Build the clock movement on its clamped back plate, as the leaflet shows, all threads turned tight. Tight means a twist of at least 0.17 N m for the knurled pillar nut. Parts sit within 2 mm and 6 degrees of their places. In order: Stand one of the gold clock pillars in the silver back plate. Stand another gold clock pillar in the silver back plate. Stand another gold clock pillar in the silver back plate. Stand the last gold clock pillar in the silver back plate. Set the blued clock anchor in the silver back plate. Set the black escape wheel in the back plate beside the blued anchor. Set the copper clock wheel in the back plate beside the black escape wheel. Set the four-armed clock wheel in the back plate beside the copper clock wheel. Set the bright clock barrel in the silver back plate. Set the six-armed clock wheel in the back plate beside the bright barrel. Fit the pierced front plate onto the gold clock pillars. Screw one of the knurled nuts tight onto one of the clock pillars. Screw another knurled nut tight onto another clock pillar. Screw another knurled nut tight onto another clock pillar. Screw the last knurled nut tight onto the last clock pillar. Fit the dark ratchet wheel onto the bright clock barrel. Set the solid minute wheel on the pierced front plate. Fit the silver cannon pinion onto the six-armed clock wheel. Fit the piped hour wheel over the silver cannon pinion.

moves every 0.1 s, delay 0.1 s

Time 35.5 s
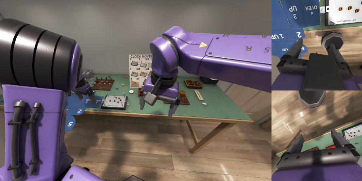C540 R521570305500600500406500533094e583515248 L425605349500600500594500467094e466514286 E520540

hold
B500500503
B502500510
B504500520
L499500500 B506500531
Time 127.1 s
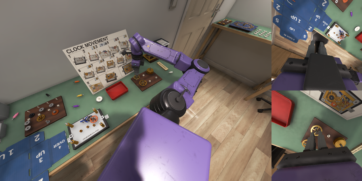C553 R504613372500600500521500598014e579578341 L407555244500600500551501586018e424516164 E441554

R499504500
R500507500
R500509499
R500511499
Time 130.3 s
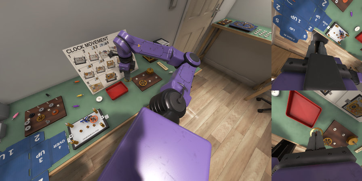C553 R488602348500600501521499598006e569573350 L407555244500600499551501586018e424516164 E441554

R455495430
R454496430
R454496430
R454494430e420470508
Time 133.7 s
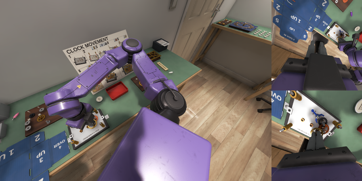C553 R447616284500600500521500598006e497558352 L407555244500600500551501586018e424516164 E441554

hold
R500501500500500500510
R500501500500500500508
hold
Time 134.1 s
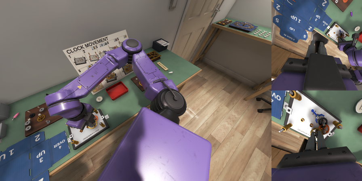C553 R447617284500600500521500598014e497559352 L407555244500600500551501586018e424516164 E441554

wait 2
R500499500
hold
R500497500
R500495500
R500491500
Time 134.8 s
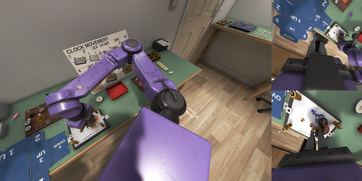C553 R447616284500600500521500598014e497559352 L407555244500600500551501586018e424516164 E441554

R500487500
R501482501
R503478503
R507477509
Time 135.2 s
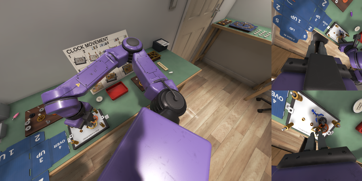C553 R447613284500600500521500598014e497557352 L407555244500600500551501586018e424516164 E441554

R513478517
R521482528
R529487539e551502517
R538493550e567508518
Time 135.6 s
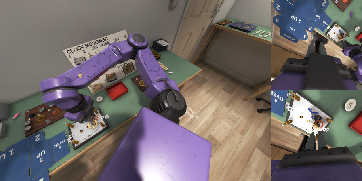C553 R449606288500600500521500598014e504554354 L407555244500600500551500586018e424516164 E441554

R545498558e580514515
R549502564e590520509
R552504566
R553505567
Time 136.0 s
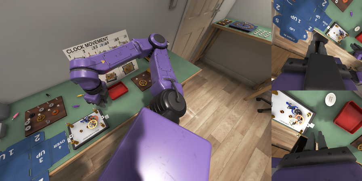C553 R463604307499600499521501598014e529557360 L407555244500600500551500586018e424516164 E441554

R554506567501500499503
R554506567
R555507567
R555507567
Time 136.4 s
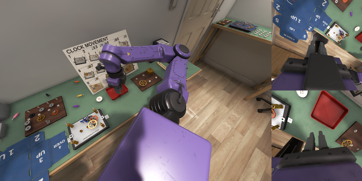C553 R481605330499600499521501598017e559568355 L407555244500600500551500586018e424516164 E441554

R556507567e553524461
R556507567
R556507567
R556507567
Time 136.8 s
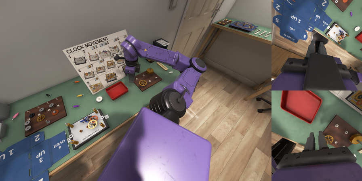C553 R496607349499600499521501598017e578578342 L407555244500600500551500586018e424516164 E441554

R556507567
R554507564
R550506559
R542505551
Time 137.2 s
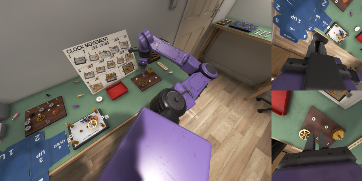C553 R516610374499600499521501598017e586579334 L407555244500600500551500586018e424516164 E441554

R534504541
R525503530
R517502520
R509501512
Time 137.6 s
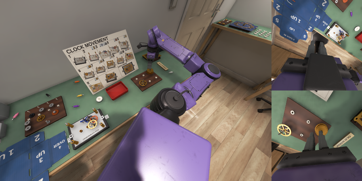C553 R528611388499600499521501598017e587577333 L407555244500600500551501586018e424516164 E441554

hold
R501500502
hold
hold
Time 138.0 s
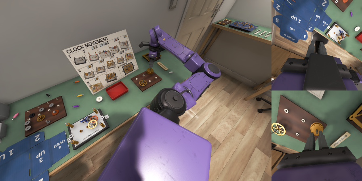C553 R531611392500600500521500598017e587577333 L407555244500600500551501586018e424516164 E441554

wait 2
R500502500
R500503500
R500507500
R500510500
R500514500
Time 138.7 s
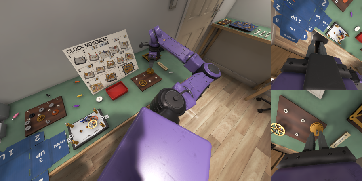C553 R531612392500600500521500598017e587577333 L407555244500600499551501586018e424516164 E441554

R499516500
R499516500
R499515500
R500512500
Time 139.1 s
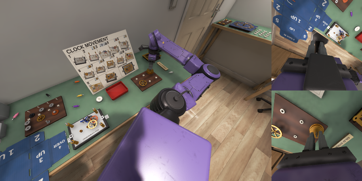C553 R530617392500600500521500598017e587579332 L407555244500600500551501586018e424516164 E441554

R500508500
hold
R500502500
hold
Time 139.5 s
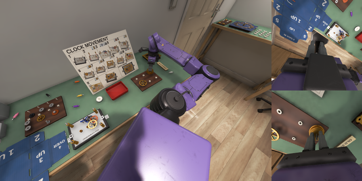C553 R530621392500600500521500598017e588580332 L407555244500600500551501586018e424516164 E441554

hold
hold
R500500500500500500483
hold
hold
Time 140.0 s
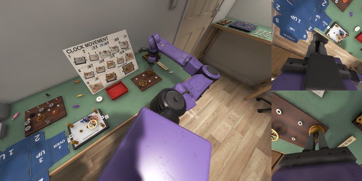C553 R530621392500600500521500598008e588580332 L407555244500600500551501586018e424516164 E441554

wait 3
R500498500
R500495500
R500490499
R500486499
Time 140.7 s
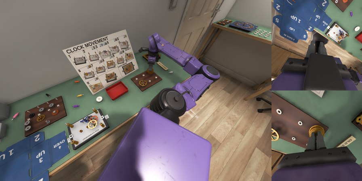C553 R530620392500600500521500598008e588580332 L407555244500600499551501586018e424516164 E441554

R499481498
R498477497
R493473492
R486472485
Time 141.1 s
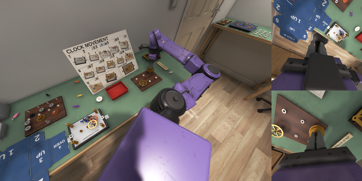C553 R530614391500600500521500598008e587578332 L407555244500600499551501586018e424516164 E441554

R478474474
R470477465
R461481455
R453486447
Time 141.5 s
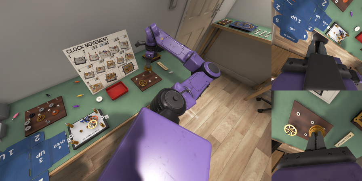C553 R523606382500600500521500598008e587576334 L407555244500600499551501586018e424516164 E441554

R448490441
R446493438
R445495436
R445497435
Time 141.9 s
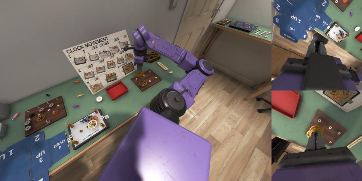C553 R506603363500600501521499598008e582577339 L407555244500600499551501586018e424516164 E441554

R444498435
R444498435
R444497435
R444496435
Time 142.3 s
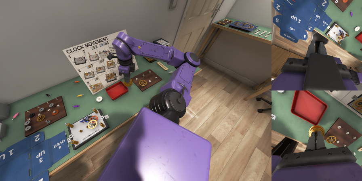C553 R487602342501600501521499598008e569573350 L407555244500600499551501586018e424516164 E441554

R445495435e426466525
R445495435e419470519
R444494434
R443494434
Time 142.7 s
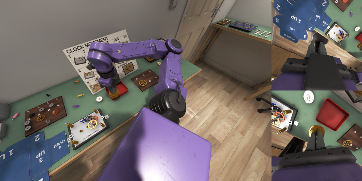C553 R469600321501600501521499598008e545562359 L407555244500600499551501586018e424516164 E441554

R443494434
R444494435
R445495436
R448497439
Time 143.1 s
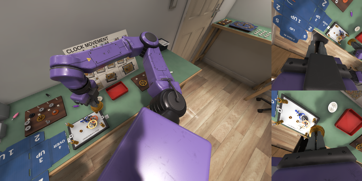C553 R453599302501600501521499598008e515554357 L407555244500600499551501586018e424516164 E441554

R454502446
R461508454
R470515465
R478521475
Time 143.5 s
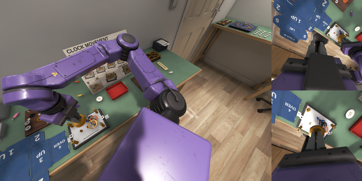C553 R438599284501600501521499598008e492551347 L407555244500600499551501586018e424516164 E441554

R486526486e482518492
R492529493e489519497
R497527498
R499522499
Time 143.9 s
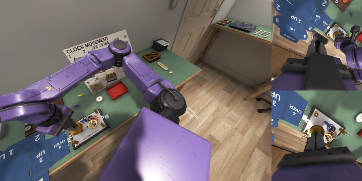C553 R432608277500600500521500598008e484556343 L407555244500600500551501586018e424516164 E441554

R500516500
R500511500
hold
hold
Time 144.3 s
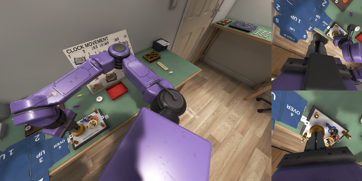C553 R432614277500600500521500598008e484559343 L407555244500600500551501586018e424516164 E441554

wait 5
R500500500
R500501500
R500502500
R500504500
R500505500
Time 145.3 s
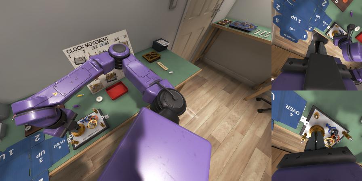C553 R432614277500600500521500598008e484560343 L407555244500600500551501586018e424516164 E441554

R500505500
R500505500
R501505500
R500505500
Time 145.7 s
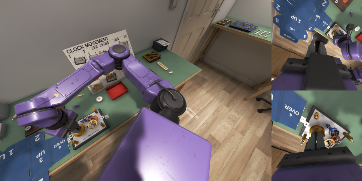C553 R432616277500600500521500598008e483561343 L407555244500600500551501586018e424516164 E441554

hold
R500501500
hold
hold
R500500500500500500510
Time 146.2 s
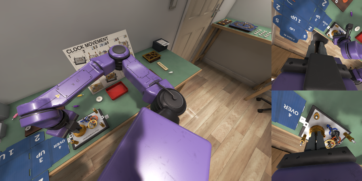C553 R432617277500600500521500598008e483561343 L407555244500600500551501586018e424516164 E441554

R500500500500500500506
hold
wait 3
R500498500
R500496500
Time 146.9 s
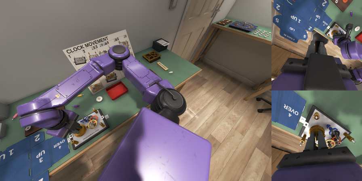C553 R432617277500600500521500598014e483561343 L407555244500600500551501586018e424516164 E441554

R500491500
R500487500
R501481500
R501475500
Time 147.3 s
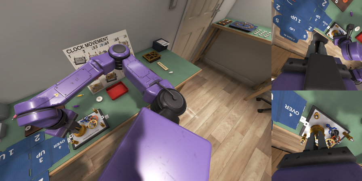C553 R432615277500600500521500598014e484560343 L407555244500600500551501586018e424516164 E441554

R505471504
R510472510
R518475518
R526481527
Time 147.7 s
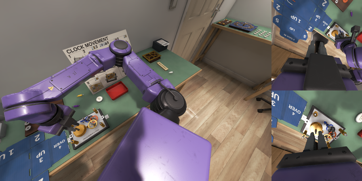C553 R433608278500600500521500598014e486556344 L407555244500600500551500586018e424516164 E441554

R535488537
R543495546
R549501553
R553505558
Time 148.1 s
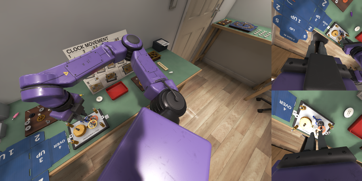C553 R441602287500600500521500598014e499554352 L407555244500600500551500586018e424516164 E441554

R555506560
R556506561
R557507561
R557507560
